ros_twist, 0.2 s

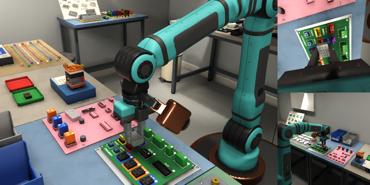R 638 166 59, 1 -1 -100, -97 -26 0, 32. Camera 838 751 512, -30 -84 -45, -94 34 0

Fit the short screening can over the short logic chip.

twist: {linear: {x: -0.043, y: 0.069, z: -0.042}, angular: {x: 0.01, y: 0.02, z: 0.03}}
gripper: {position: 0.001}
